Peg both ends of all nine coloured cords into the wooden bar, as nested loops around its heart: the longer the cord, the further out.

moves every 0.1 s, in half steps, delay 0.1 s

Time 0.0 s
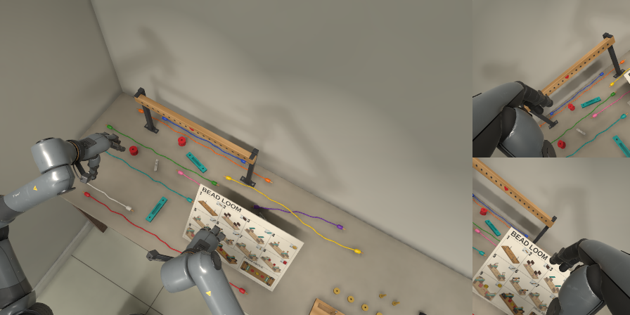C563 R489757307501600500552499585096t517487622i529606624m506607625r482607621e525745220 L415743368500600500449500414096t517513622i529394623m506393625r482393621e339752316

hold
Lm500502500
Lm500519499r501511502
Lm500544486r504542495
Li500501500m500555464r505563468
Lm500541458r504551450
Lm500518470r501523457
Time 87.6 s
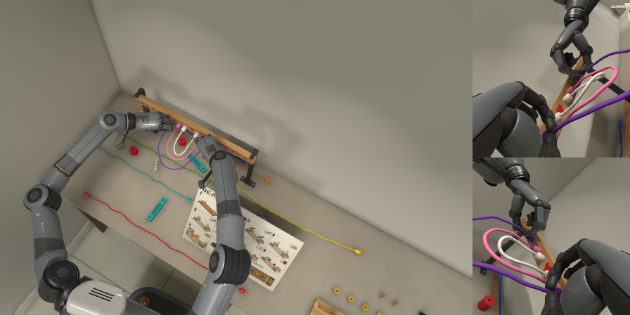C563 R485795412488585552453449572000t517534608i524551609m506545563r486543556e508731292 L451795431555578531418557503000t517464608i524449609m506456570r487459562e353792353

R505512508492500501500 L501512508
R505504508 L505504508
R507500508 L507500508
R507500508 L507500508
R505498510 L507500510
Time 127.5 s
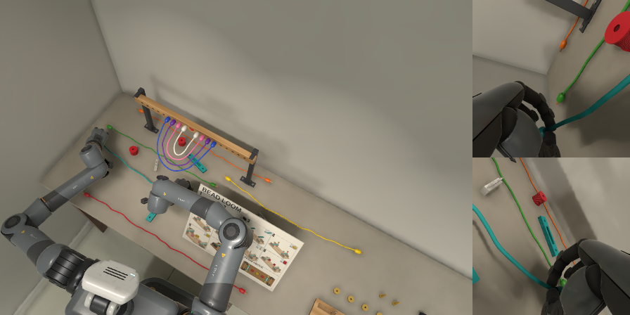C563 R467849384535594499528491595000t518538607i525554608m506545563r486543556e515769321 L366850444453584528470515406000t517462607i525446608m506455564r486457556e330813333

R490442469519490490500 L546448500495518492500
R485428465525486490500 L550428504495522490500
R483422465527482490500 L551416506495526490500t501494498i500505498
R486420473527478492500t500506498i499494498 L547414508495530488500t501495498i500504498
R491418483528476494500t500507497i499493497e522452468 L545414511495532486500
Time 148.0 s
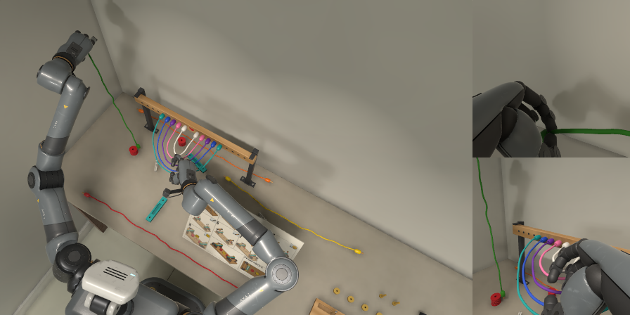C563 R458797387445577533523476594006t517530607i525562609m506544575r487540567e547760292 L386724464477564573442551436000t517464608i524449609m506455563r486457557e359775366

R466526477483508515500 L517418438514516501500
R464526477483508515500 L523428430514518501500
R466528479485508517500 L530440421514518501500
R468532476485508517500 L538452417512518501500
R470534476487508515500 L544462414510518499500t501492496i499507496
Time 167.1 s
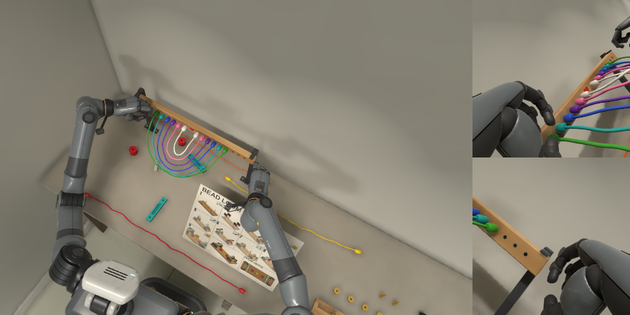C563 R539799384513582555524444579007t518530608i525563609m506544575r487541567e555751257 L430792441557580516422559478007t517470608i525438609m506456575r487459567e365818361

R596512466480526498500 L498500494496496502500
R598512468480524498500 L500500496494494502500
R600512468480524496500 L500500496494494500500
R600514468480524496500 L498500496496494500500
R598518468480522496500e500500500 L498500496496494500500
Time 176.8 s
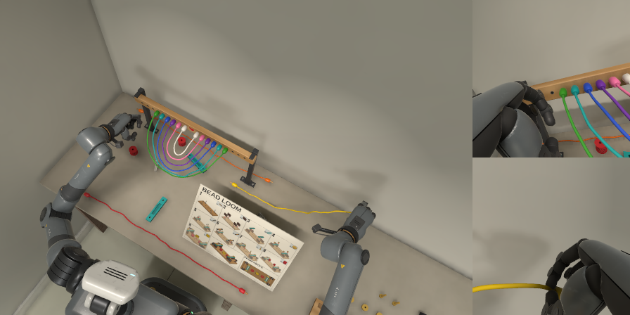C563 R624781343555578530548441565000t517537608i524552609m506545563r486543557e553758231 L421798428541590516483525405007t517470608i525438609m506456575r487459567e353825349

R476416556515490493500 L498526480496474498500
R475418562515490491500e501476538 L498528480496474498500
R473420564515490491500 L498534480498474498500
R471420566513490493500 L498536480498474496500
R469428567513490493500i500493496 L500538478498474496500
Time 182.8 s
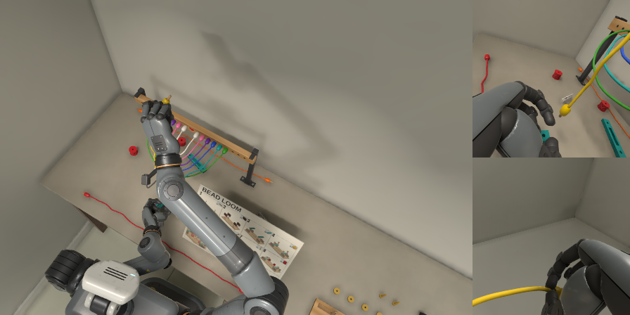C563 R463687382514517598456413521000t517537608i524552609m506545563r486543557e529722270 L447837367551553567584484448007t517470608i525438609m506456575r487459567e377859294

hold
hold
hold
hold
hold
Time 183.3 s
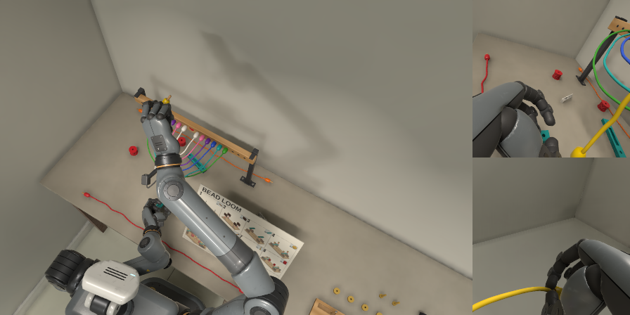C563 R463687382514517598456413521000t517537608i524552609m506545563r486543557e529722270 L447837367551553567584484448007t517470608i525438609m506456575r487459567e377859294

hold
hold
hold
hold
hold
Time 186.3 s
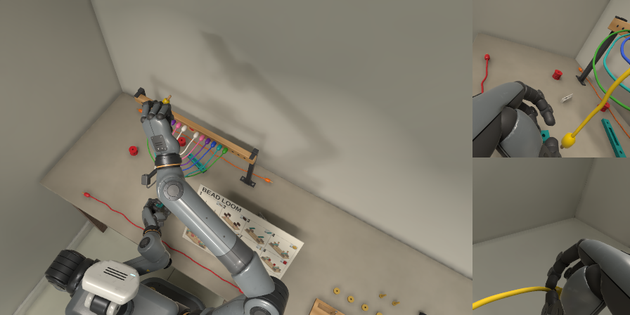C563 R463687382514517598456413521000t517537608i524552609m506545563r486543557e529722270 L447837367551553567584484448007t517470608i525438609m506456575r487459567e377859294

hold
hold
hold
L504500506
L507500513
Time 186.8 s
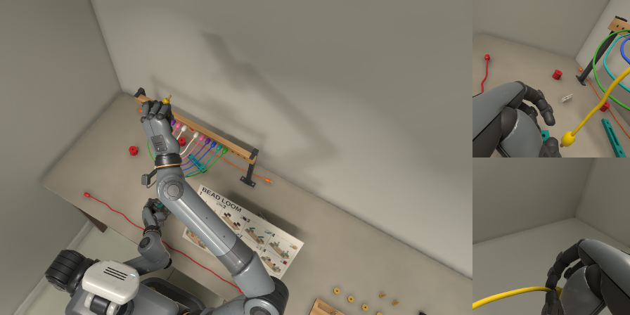C563 R463687382514517598456413521000t517537608i524552609m506545563r486543557e529722270 L447837367551553567584484448007t517470608i525438609m506456575r487459567e377859294

L509502517502502500500
L509502515
L505500510
hold
hold
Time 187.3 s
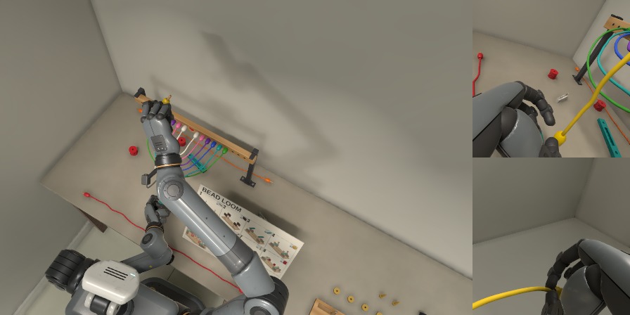C563 R463687382514517598456413521000t517537608i524552609m506545563r486543557e529722270 L449838371552553567584485447007t517470608i525438609m506456575r487459567e379859296

hold
L503500508500500502500
L507500515
L512500519
L513500517502500500500
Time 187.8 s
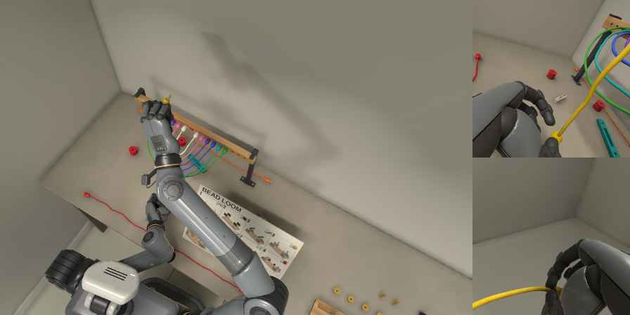C563 R463687382514517598456413521000t517537608i524552609m506545563r486543557e529722270 L450838373552553567584486447007t517470608i525438609m506456575r487459567e380859297

L509500509
hold
hold
Lt500498500i500503500
Lt500496500i500505500
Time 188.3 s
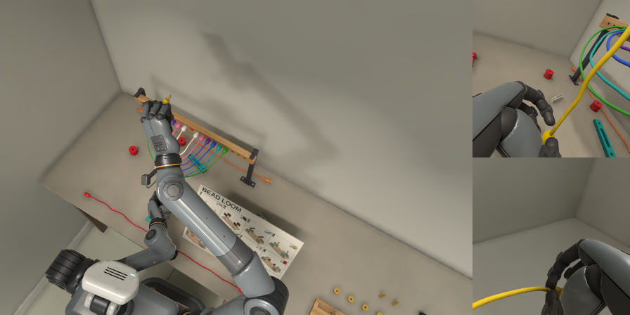C563 R463687382514517598456413521000t517537608i524552609m506545563r486543557e529722270 L452838375552553568584486447007t517470608i525438609m506456575r487459567e382859299

hold
Lt500497500i500505500
L500500500t500497500i500505500
Lt500497500i500505500
Lt500502500i500505500
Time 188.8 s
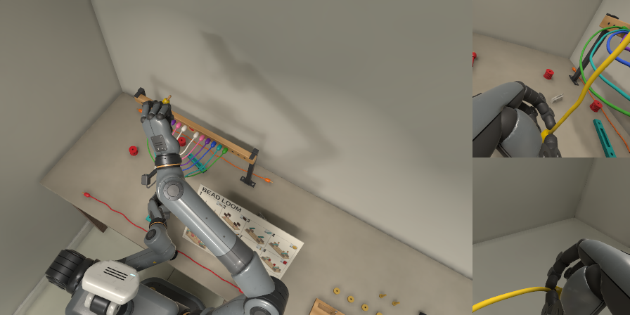C563 R463687382514517598456413521000t517537608i524552609m506545563r486543557e529722270 L452838375552553568584486447000t517465608i525445609m506456575r487459567e382859299

Li500505499
Li499506498
Lt500498499i500501499
Lt501493497i500504497m500500498r500500499
Lt501490497i499506496m500500497r500500497
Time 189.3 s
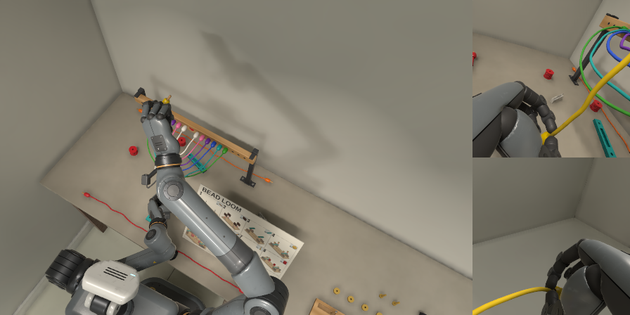C563 R463687382514517598456413521000t517537608i524552609m506545563r486543557e529722270 L452838375552553568584486447000t517468608i524449609m506456575r487459567e382859299

Lm500500497
Lm500500497r500500497
Lm500500497r500500497
Lm500500497r500500497
Lt501492497m500500497r500500497
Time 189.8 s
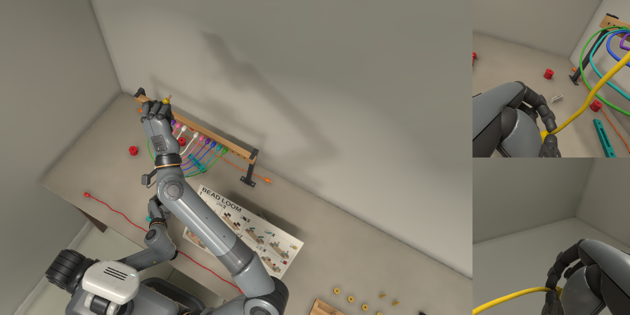C563 R463687382514517598456413521000t517537608i524552609m506545563r486543557e529722270 L452838375552553568584486447000t517465608i524449609m506456570r487459562e382859299

Lt501492496i499507495m500500497r500500497
Lt501491496m500500497
Li499508495m500500497r500499497
Lm500500497
Lm500499498
Lt501490496i499509495r500499499
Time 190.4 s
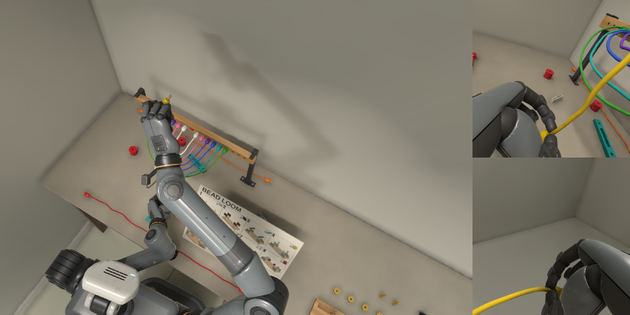C563 R463687382514517598456413521000t517537608i524552609m506545563r486543557e529722270 L452838375552553568584486447000t517465608i524449609m506456564r487458557e382859299

Lt501490495
L500498500i499509494
R502500500 L500492498504500502500t501489495i499510494e497498510
R504498500500498500500 L500484498508500503500
R508498497500496502500 L500472498515502507500i499510493
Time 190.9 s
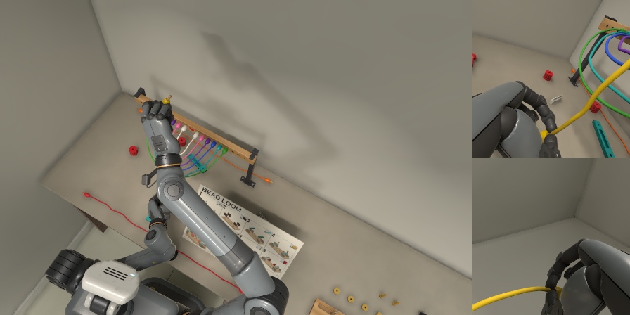C563 R463687382514517598456413521000t517537608i524552609m506545563r486543557e530722270 L452837375551552568584487447000t517465608i524450609m506455564r486458556e382859300

R512498497500496504500 L500462498523504508500t502488494
R514500497500494504500 L498452500529506512500
R514502499500492502500 L494448504531506514500t502487494i499511493
R514506501498492502500 L491450511531508516500e465488543
R516508501498492504500 L489452515533510517500i499511492
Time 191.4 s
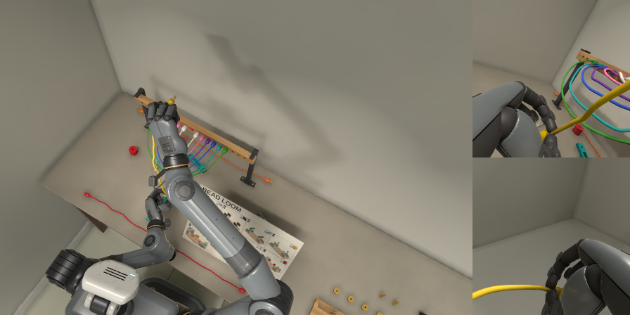C563 R466687381507517598457412518000t517537608i524552609m506545563r486543557e533724269 L451824376550540577581510443000t517465608i524450609m506455564r486458556e377858306

R514514503498492504500 L486454521531510518500
R512518503496492504500 L482456527529510518500
R512522503496490502500 L481460534530510520500
R510526505496490502500 L481462538528512522500
R509528507494490502500 L481462542526514522500e433456541
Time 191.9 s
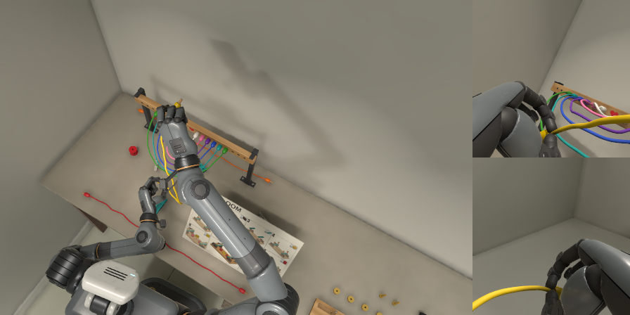C563 R469691382500519598458411518000t517537608i524552609m506545563r486543557e537727267 L447813382551527582572538442000t517465608i524450609m506455564r486458556e364853317

R509532509494490502500 L479462546524516524500
R505538510492490503500 L480462550522516524500
R503542512492490503500 L480460554522516524500t502486493i499512491
R503542512492492503500 L482458556520518525500t502485492i499513490
R503546514490492503500 L484458555516520527500
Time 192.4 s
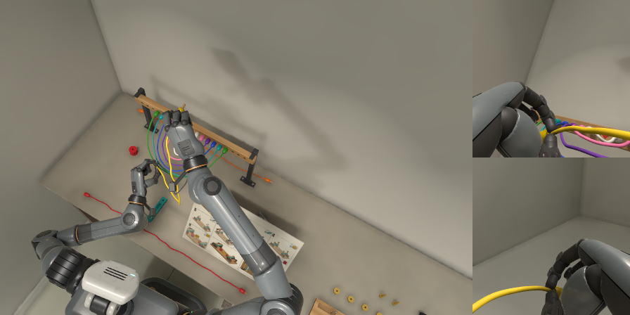C563 R471702385489526596459411519000t517537608i524552609m506545563r486543557e540731268 L442800397559521578549568445000t517465608i524450609m506455564r486458556e345838327

R501550514488492501500 L484458555516520527500e444418522
R501552514488492501500 L486456555514520525500i499513491e452416522
R503556516488492499500 L488454555512522525500
R504560520488492499500 L490454553512524527500
R506560520488494499500 L492456551510524527500
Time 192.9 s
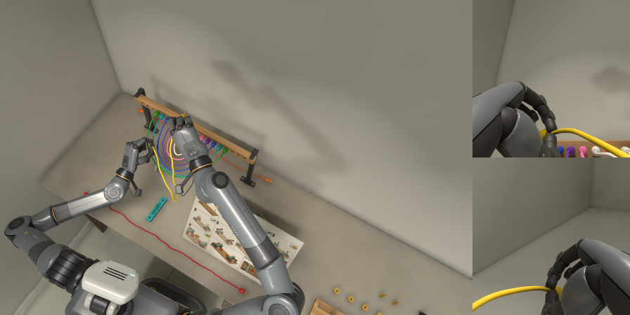C563 R471717389482536592457413526000t517537608i524552609m506545563r486543557e542734269 L439788412568527568518584449000t517464608i524450609m506455564r486458556e331817333

R508564519486494499500 L492458549508524525500
R510566519486494499500 L493460545508524525500
R512570519486496499500 L493462543508524525500
R516574521484496497500 L493466541506524526500
R520576521484496497500 L493472539504526526500
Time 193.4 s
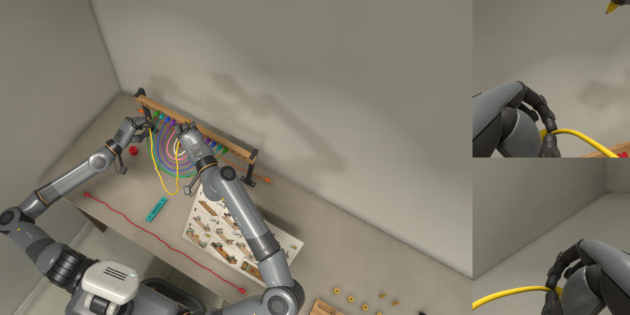C563 R474736395478548585455418534000t517537608i524552609m506545563r486543557e542735272 L437778424573540555485588455000t517464608i524450609m506455564r486458556e329805337

R523574518484498497500t501509496 L493478535504526528500
R529578518482500497500t501508496 L493484533504526528500
R533578515482500497500t501509496 L492490529504526526500
R535580515482500495500t501508496 L492498527504526526500e531490538
R541580513482502495500 L490506525502526526500
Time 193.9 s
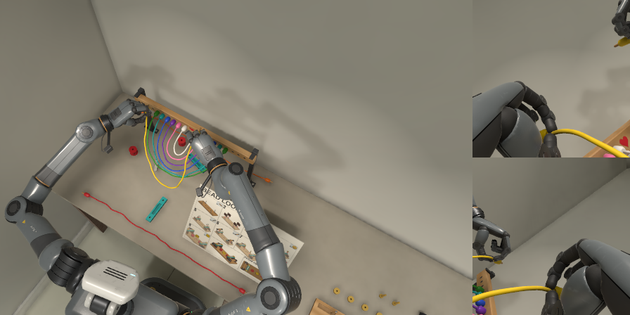C563 R481758400478562576452426547000t517537608i524552609m506545563r486543557e539732274 L435773433572557539453582467000t517464608i524450609m506455564r486458556e335801346

R545578511482504495500 L488514523500526526500
R549578506482504495500 L488524521502526526500
R550574502482504495500 L488534521502526528500
R554570498482504495500 L487544519500526528500
R556566496481506493500 L487550519500526528500
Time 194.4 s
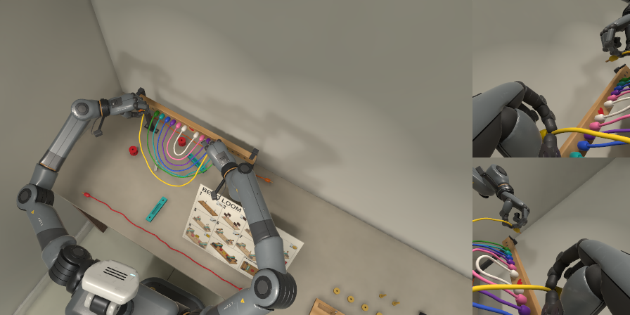C563 R494780401483574565451437560000t517537608i524552609m506545563r486543557e535730278 L431781439563574523428567483000t517464608i524450609m506455564r486458556e344797356

R552558492481506493500 L489554517500522524500
R543546491486506495500 L491550513500518520500
R531530492490504497500 L492538507499512516500
R522518494492502499500 L496522504499508510500
R510508497496502498500 L498510502
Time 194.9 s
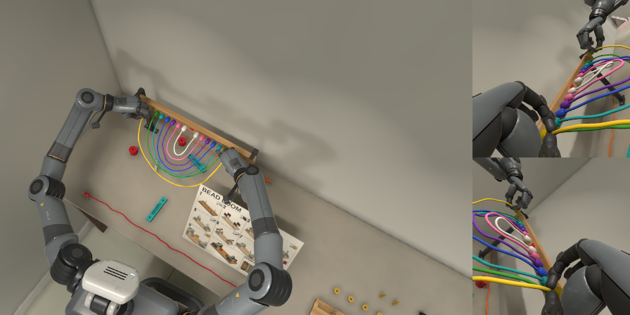C563 R506793399488583555451447570000t517537608i524552609m506545563r486543557e532728280 L428794442551585512415552496000t517464608i524451608m506455564r486458556e353794363

L500502500500500502500
hold
hold
R500504498502502504500 L500504502502498496500
R500508500502504506500 L500510504501496492500
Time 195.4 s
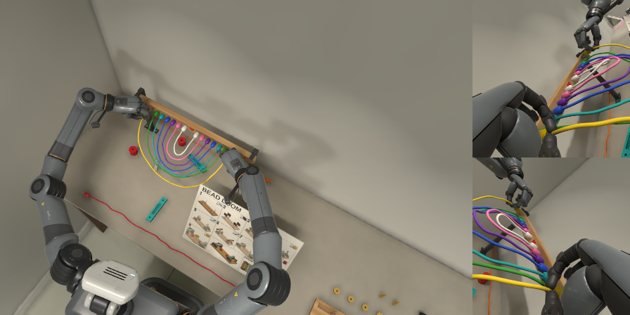C563 R507794399489583554452448571000t517537608i524552609m506545563r486543557e531727280 L428794443550586512414551497000t517464608i524451608m506455564r486458556e354793363

R500514502503504510500 L502516504503494486500
R500516502505506512500 L502518506505492484500
R502516502505506512500 L502516506503494486500
R504510504505504508500 L504510506503496490500
R504506506 L505504508502498494500
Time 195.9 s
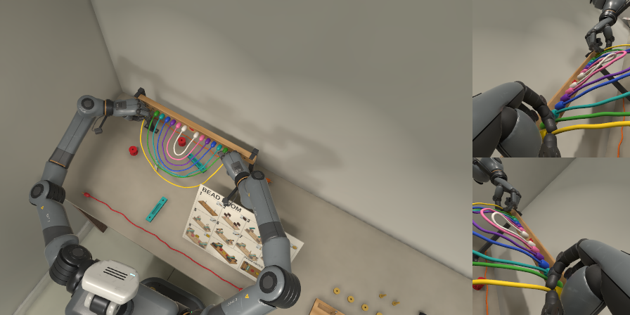C563 R507797400485581557460442571000t517537608i524552609m506545563r486543557e539735279 L429798444559579517420560494000t517464608i524450608m506455564r486458556e352800361

R504502506 L505502510
R502498506 L505500508
R505498508 L505498508
R507496508 L505494510
R507494508 L503492510
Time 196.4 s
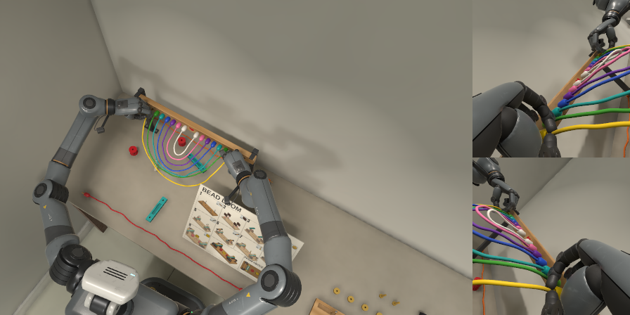C563 R508798401484580558461441571000t517537608i524552609m506545563r486543557e540737280 L430799446561577518422563494000t517464608i524451608m506455564r486458556e354801362

R507496510t501509496 L505494510
R509498511t501510495i499492495 L505498512
R509500511t501512494i499490494 L505500510
Rt501513493i499489493
Rt502515492i499488492
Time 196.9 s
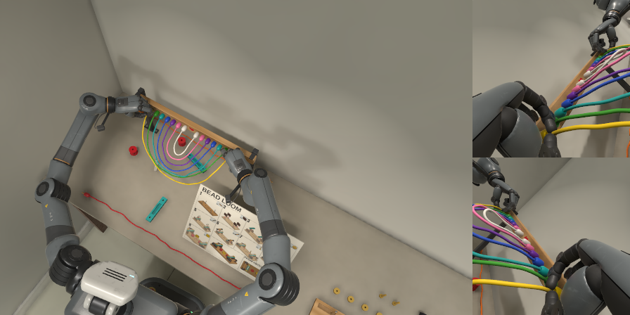C563 R509797403484580558461441571000t517536608i524552609m506545563r486543557e539736282 L431797448561577518422562494000t517464608i524451608m506455564r486458556e356800363

Rt502516491i499487491
hold
R505502508 L505502508
R509502513 L507502513
R516504519 L512504521
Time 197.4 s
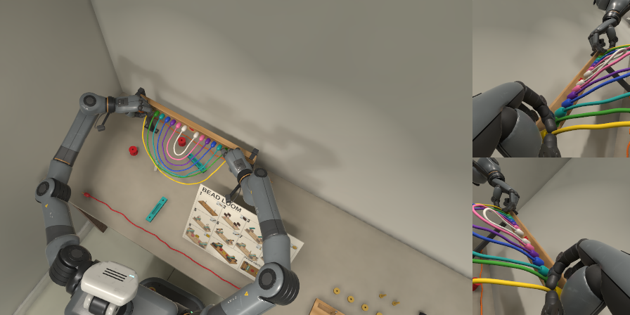C563 R509797403484580558461441571000t518536608i524551609m506545563r486543557e539737282 L431797448561577518422562494000t517464608i524451608m506455564r486458556e357800363

R520506527 L516508527
R524508530 L517508533
R524508528 L512508529
R524508528 L510508529
hold
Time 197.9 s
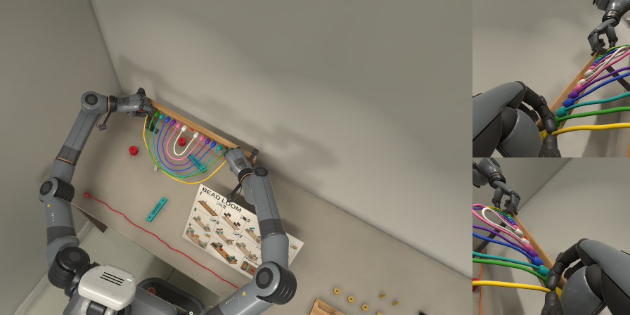C563 R509797404483580558461441570000t518535608i524550608m506545563r486543557e538737284 L432797449561577518422563495000t517466607i524452608m506455564r486458556e360799365

L512508529
R520508525
hold
hold
hold
R509504509 L503504514
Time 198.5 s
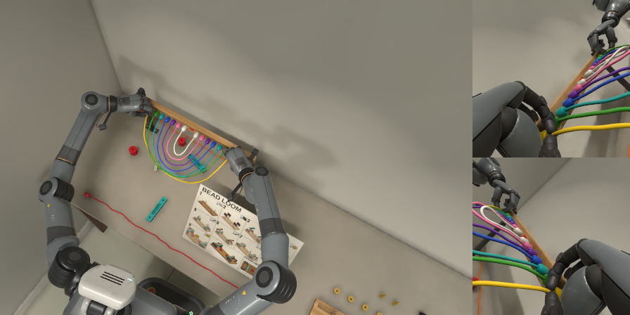C563 R510797404484580558460441570000t518535608i524550608m506545563r486543557e539738285 L432797449561577518422563495000t517466607i524452608m506455564r486458556e360800365

R498500498 L496500500
R496500494 L496500496
L498498498
R498498498t501512494i499492494
R496498500t501513493i499490493 L498498498500500500500
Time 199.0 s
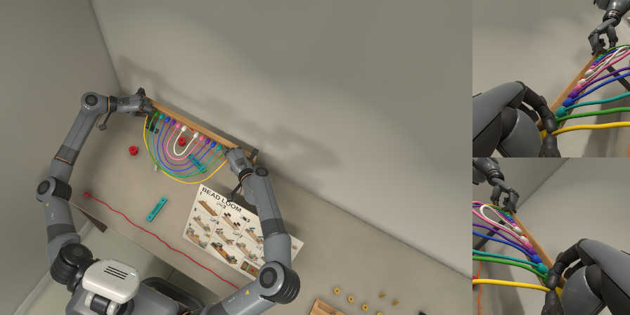C563 R510797404485580558461441571000t518536608i524551609m506545563r486543557e540737282 L432797449561577518422562494000t517465607i524452608m506455564r486458556e357800364

Rt502515492i499489492
Rt502516491i499488491 L498498498
Rt501512494i499491494 Lt502484492
L496498498
Rt501508495i500496496m500500502r500499502 Lt502489495i500506494m500500502r500501502
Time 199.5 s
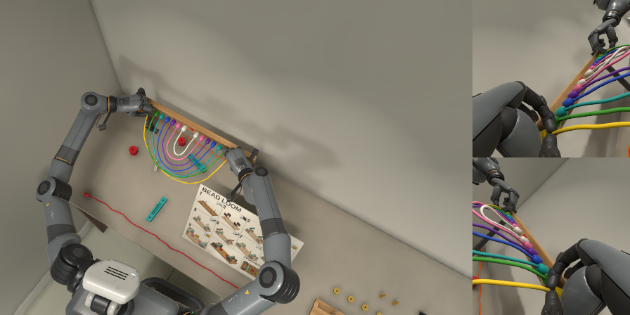C563 R510797404484580558461441571000t518536608i524551609m506545563r486543557e539736282 L432798449561577518422562494000t517465608i524451609m506455564r486458556e357800364

Rt500500498i500505499m500500506r500498506 L498498498t501499498i501495498m500501507r500502506
Rt500495499i501510500m500498509r500499506 Lt500505500i501488500m500500508r500501507
Rt500493500i501511501m500499508r500499506 Lt500507501i501487501m500500506r500500507
R500498496t501494500i501507501m500500506r500499505 L500496496t501507501m500500505r500500505
Rt500496500 L502500498t500503500i500497501r500501503
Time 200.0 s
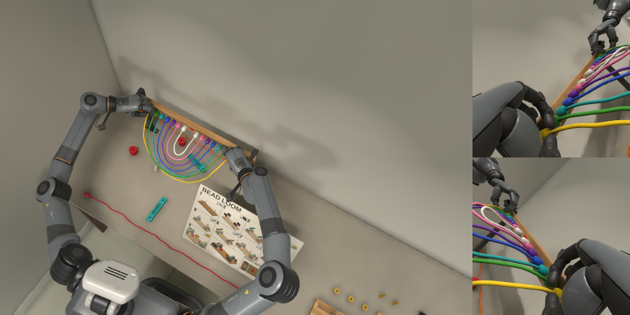C563 R509797404484580558461441571003t517532608i525560608m506543572r487541563e539736282 L431797449561577518422562494003t517467608i525440608m506456571r487459564e356800363

R504500500t500499500r500500502
Rt500501500
L500498500
R500498496 L498496500
R502492494 L494492498
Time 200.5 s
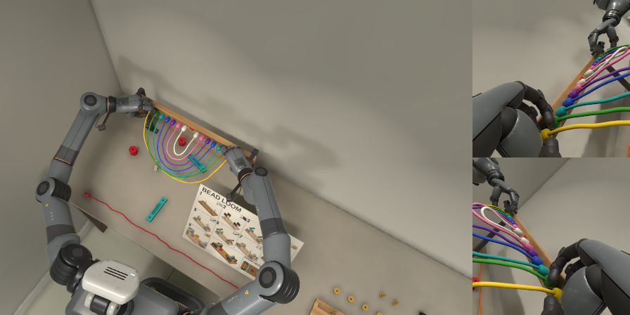C563 R510797404484580558461441571007t517529608i525563609m506544575r487540567e539736282 L431797449561577518422562494007t517470608i525437609m506456575r487460567e356800363

R505488492 L490490499
R501484488502500504500 L478494502502496498500
R497482482504500506500 L462502503504492496500
R490480479509500507500 L446518504506484494500
R482482477511500511500 L436532507507478491500
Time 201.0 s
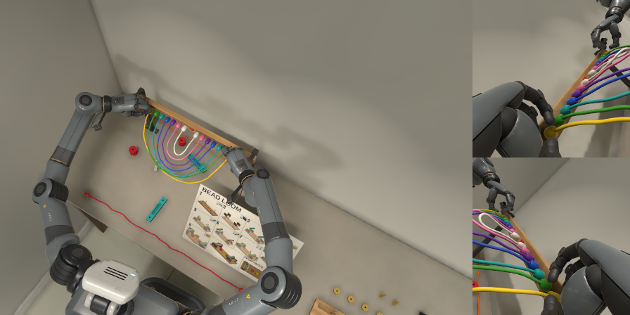C563 R510794401483579559462439570007t517530607i525563609m506544575r487540567e541736278 L427796449561577520423563493007t517470608i525437609m506456575r487460567e353800362

R476486478511500513500 L428548508509474489500
R472486478511498515500 L424556508509470487500e455556441
R468486476511498513500 L424558506507468487500
R466486477509500511500 L426556502505466488500
R466488477507500512500 L430552499505466490500
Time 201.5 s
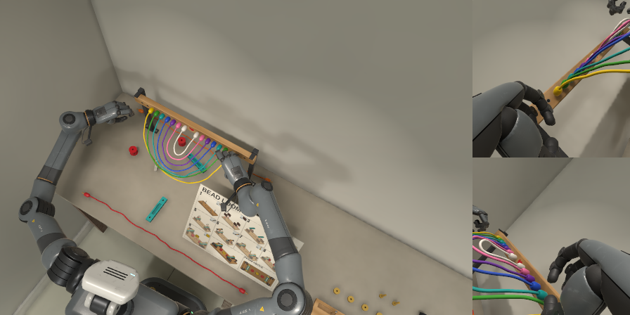C563 R504790396474570566469429563007t517530607i525563609m506544575r487540567e551748270 L408807452561569540433571480007t517470608i525437609m506456575r487460567e341812347

R464488475505498510500 L434548497503466490500
R464490475501498508500 L436544497501466490500
R464490475499500508500 L435542495501466492500
R464494473496500506500 L437538493501464492500
R468496472496500504500 L439534493499464492500
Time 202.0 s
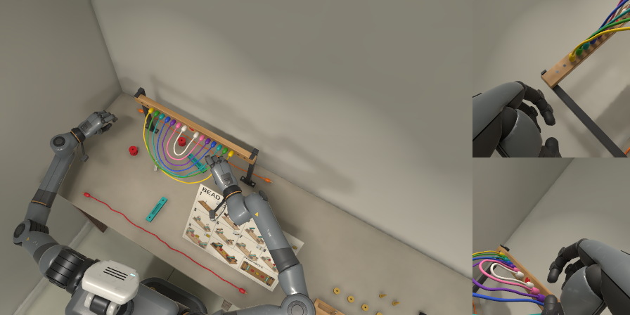C563 R493786388468566568476425561007t517530607i525563609m506544575r487540567e558762266 L387821452549561562451578462007t517470608i525437609m506456575r487460567e335824330

R468496470494500502500 L441530493498466494500
R468500470492500501500 L441528493498466496500
R468502470490500501500 L441526493498464496500
R472506470488500501500 L443522492498464496500
R478508474488500499500 L449516492498468496500
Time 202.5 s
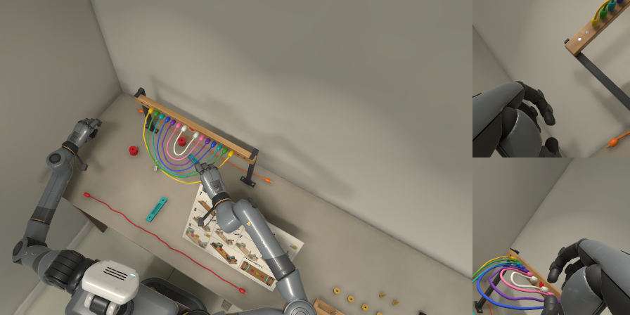C563 R484786380467569564478428566007t517530607i525563609m506544575r487540567e560770264 L369830450529560575472580447007t517470608i525437609m506456575r487460567e334832317

R480506477490500499500 L459512493496474498500
R485506483494500498500 L472508496498482498500
R491502491496500498500 L482506499498490500500
R498502496
L498500500500498500500
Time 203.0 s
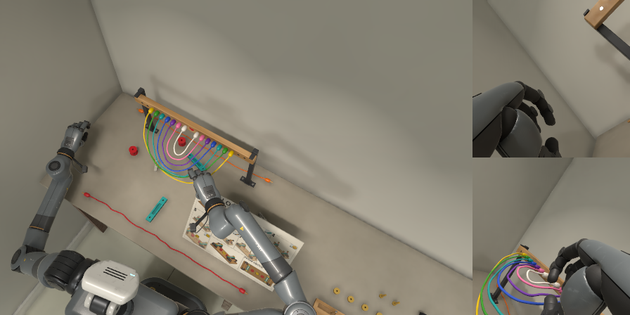C563 R480788374468575558477434572007t517530607i525563609m506544575r487540567e560768263 L359833449514561578485579440007t517470608i525437609m506456575r487460567e334833311

hold
hold
R500498500 L500498500
R500490500e498486500 L500490500e500492500
R500478500e498474500 L500478500e500478500
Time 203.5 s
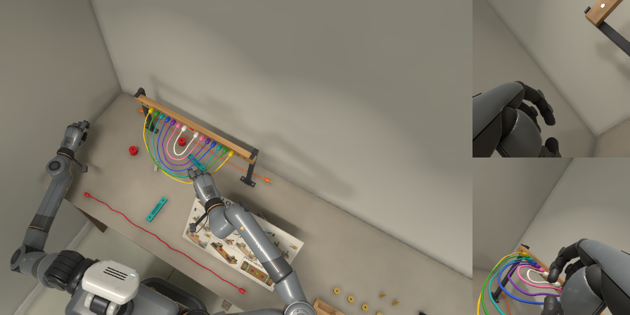C563 R480788374468575558477435572007t517530607i525563609m506544575r487540567e560768263 L358833449513561578486579440007t517470608i525437609m506456575r487460567e333833311

R500474498e500470500 L500472500e500472500
R500482498e500480500 L500480498e502480500
hold
hold
R500500502
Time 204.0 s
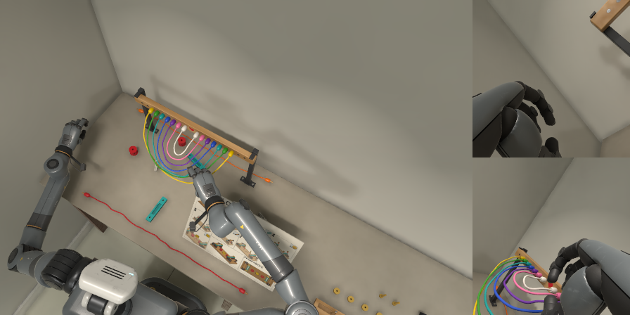C563 R480783374468575558477434572007t517530607i525563609m506544575r487540567e559763263 L358828449513561578486579440007t517470608i525437609m506456575r487460567e334828311

hold
hold
L502500500 B500500496
B499500484
B498500466
R504498498 L504498500 B498500448
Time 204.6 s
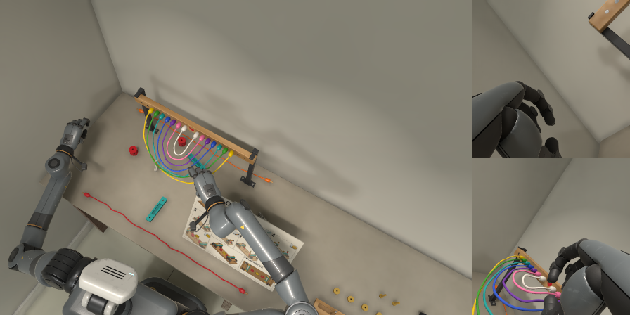C563 R481783374469575559478435572007t517530607i525563609m506544575r487540567e559763261 L361828450515561578485579441007t517470608i525437609m506456575r487460567e334829313

R506498496 L506496500 B497500439
B497500438
R500500498 B497500444
B498500456
B499500473
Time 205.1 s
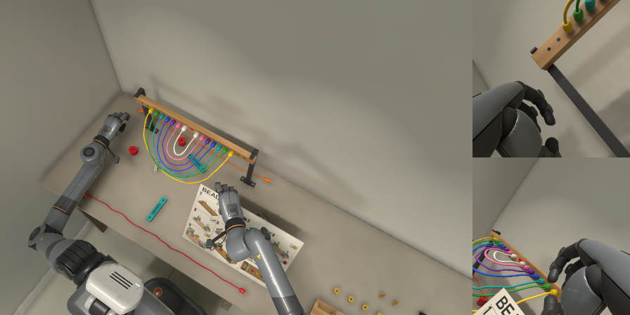C563 R503783360481575564493434575007t517530607i525563609m506544575r487540567e557763232 L400828458529561573474579445007t517470608i525437609m506456575r487460567e348829331

R498500502 L496502500
R496500504 L494502500
hold
hold
R502500498
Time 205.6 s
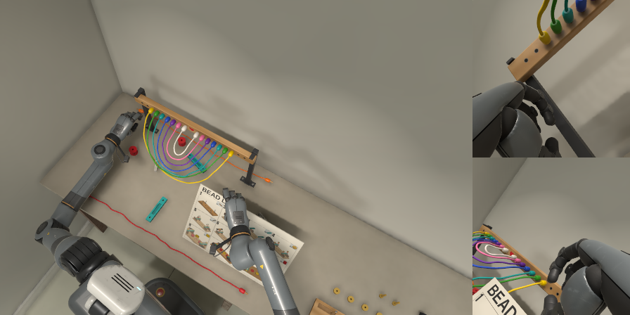C563 R508783355486575565498434576007t517530607i525563609m506544575r487540567e555763226 L412828460534561571470579446007t517470608i525437609m506456575r487460567e351829334

hold
hold
hold
R498500506 L496504504498496500500
R499498510498500502500 L493508509494492502500
